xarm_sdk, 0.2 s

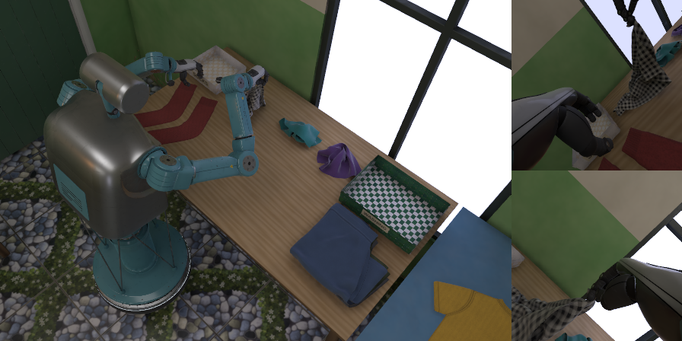R 661 -143 265, 41 2 -91, 91 4 41, 0, tips 13 61 115, 21 45 120, 3 54 123. L 553 129 182, 26 -5 -97, -95 17 -26, 45, tips 15 -17 124, 21 -77 125, 4 -77 125. Base. Camera -350 -991 1538, 44 37 -82, 67 -74 3
right.set_servo_cartesian([660.5, -142.6, 264.7, 155.7, -0.3, 92.8])
right.set_gripper_position(0)
right.move_thumb(13.2, 60.9, 114.6)
right.move_index(20.8, 45.1, 120.2)
right.move_middle(2.9, 54.5, 123.4)
left.set_servo_cartesian([553.0, 128.9, 181.5, -164.9, 0.0, -100.0])
left.set_gripper_position(396)
left.move_thumb(15.2, -17.1, 124.1)
left.move_index(21.5, -76.9, 125.5)
left.move_middle(4.1, -76.7, 125.3)
base.move(0.0, 0.0, 0.0)

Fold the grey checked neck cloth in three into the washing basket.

right.set_servo_cartesian([648.8, -142.5, 299.2, 152.0, -0.2, 93.4])
right.move_thumb(19.1, 72.6, 107.1)
right.move_index(19.0, 32.8, 113.2)
right.move_middle(4.7, 45.9, 119.3)
left.set_servo_cartesian([552.9, 128.8, 181.6, -164.9, 0.0, -100.0])
left.set_gripper_position(394)
left.move_thumb(15.2, -16.9, 124.1)
left.move_index(21.5, -76.4, 125.5)
left.move_middle(4.0, -77.0, 125.3)
base.move(0.0, -0.1, 0.0)
